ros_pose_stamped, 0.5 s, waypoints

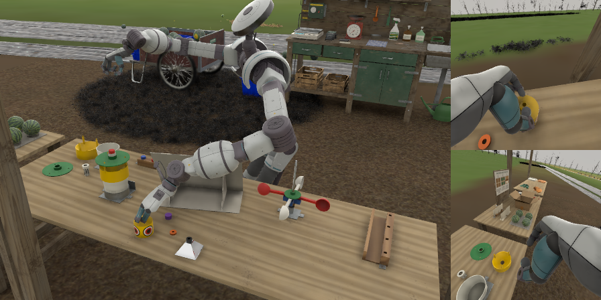R 829 -216 454, 21 30 -93, 82 -57 0, 20, tips 24 30 133, 25 87 135, 8 54 93. L 695 639 79, 41 -25 -88, -49 -87 1, 18, tips 24 -31 133, 26 -85 135, 9 -55 93. Base. Camera 626 2040 1085, -18 -88 -45, -98 19 1
right_pose: {position: {x: 0.8293, y: -0.2159, z: 0.4535}, orientation: {x: -0.871, y: -0.454, z: -0.167, w: 0.087}}
right_gripper: {position: 0.0202}
right_thumb: {thumb_x: 0.0241, thumb_y: 0.0298, thumb_z: 0.1331}
right_index: {index_x: 0.0252, index_y: 0.0866, index_z: 0.1352}
right_middle: {middle_x: 0.0084, middle_y: 0.0541, middle_z: 0.0927}
left_pose: {position: {x: 0.6955, y: 0.6392, z: 0.0794}, orientation: {x: 0.937, y: -0.246, z: 0.238, w: 0.069}}
left_gripper: {position: 0.0179}
left_thumb: {thumb_x: 0.0242, thumb_y: -0.0314, thumb_z: 0.1332}
left_index: {index_x: 0.0255, index_y: -0.0848, index_z: 0.1355}
left_middle: {middle_x: 0.0090, middle_y: -0.0546, middle_z: 0.0930}
base: {forward: 0.0000, left: 0.0000, turn_left: 0.000}

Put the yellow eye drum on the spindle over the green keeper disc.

right_pose: {position: {x: 0.8294, y: -0.2159, z: 0.4532}, orientation: {x: -0.871, y: -0.454, z: -0.166, w: 0.086}}
right_gripper: {position: 0.0205}
right_thumb: {thumb_x: 0.0244, thumb_y: 0.0300, thumb_z: 0.1331}
right_index: {index_x: 0.0251, index_y: 0.0866, index_z: 0.1353}
right_middle: {middle_x: 0.0084, middle_y: 0.0541, middle_z: 0.0920}
left_pose: {position: {x: 0.6954, y: 0.6400, z: 0.0602}, orientation: {x: 0.937, y: -0.246, z: 0.238, w: 0.068}}
left_gripper: {position: 0.0177}
left_thumb: {thumb_x: 0.0241, thumb_y: -0.0308, thumb_z: 0.1336}
left_index: {index_x: 0.0253, index_y: -0.0846, index_z: 0.1347}
left_middle: {middle_x: 0.0090, middle_y: -0.0546, middle_z: 0.0926}
base: {forward: 0.0001, left: -0.0002, turn_left: 0.000}
